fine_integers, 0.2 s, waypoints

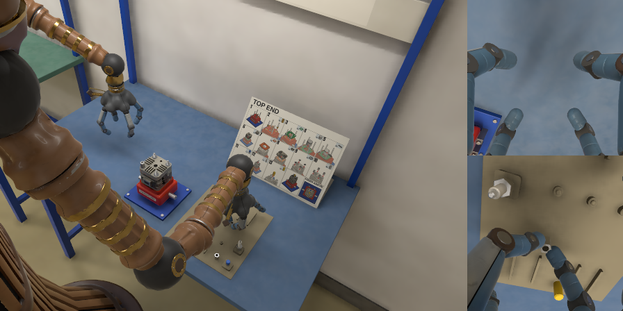R 610 -208 49, 1 0 -100, 16 99 1, 9, tips 0 -14 178, 121 0 174, 1 15 178, -128 0 172. L 499 396 115, 0 0 -100, -1 100 0, 101, tips 0 60 179, 61 0 179, 0 -60 179, -60 0 179. Base. Camera 73 -745 1108, 49 52 -69, 78 -62 9
60961,-20828,4909,2577,31254,75,878,0,-1367,17844,12133,-2,17422,52,1471,17820,-12766,-20,17198,49944,39614,11487,160,-31375,15,10099,0,6032,17865,6055,49,17904,-17,-6028,17863,-6036,36,17879,0,0,0

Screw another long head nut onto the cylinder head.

59585,-17002,7644,-1764,31320,22,0,0,-459,17345,11613,-2,17627,45,155,17061,-13031,-17,17015,49918,39624,11497,160,-31377,11,10082,0,6038,17862,6155,47,17902,-16,-5998,17859,-6047,36,17874,0,2,2
